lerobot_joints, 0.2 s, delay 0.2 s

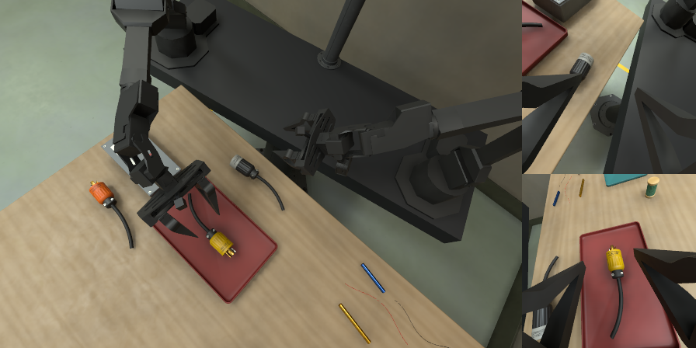R joints 35 41 55 41 53 119, 528 -8 983, 13 73 -67, 99 -17 1, 60. L joints 54 4 111 46 33 120, 272 40 988, 3 -72 -70, -99 -12 8, 66. Camera 588 101 1519, -37 -11 -92, -51 86 10
{"right_j1.pos": 35.3, "right_j2.pos": 40.9, "right_j3.pos": 54.7, "right_j4.pos": 40.5, "right_j5.pos": 53.5, "right_j6.pos": 118.9, "right_grip.pos": 91, "left_j1.pos": 54.0, "left_j2.pos": 3.7, "left_j3.pos": 111.1, "left_j4.pos": 46.1, "left_j5.pos": 33.4, "left_j6.pos": 120.4, "left_grip.pos": 100}

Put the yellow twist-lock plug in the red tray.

{"right_j1.pos": 35.3, "right_j2.pos": 40.8, "right_j3.pos": 55.1, "right_j4.pos": 40.9, "right_j5.pos": 53.4, "right_j6.pos": 118.6, "right_grip.pos": 91, "left_j1.pos": 54.0, "left_j2.pos": 3.7, "left_j3.pos": 111.1, "left_j4.pos": 46.1, "left_j5.pos": 33.3, "left_j6.pos": 120.4, "left_grip.pos": 100}
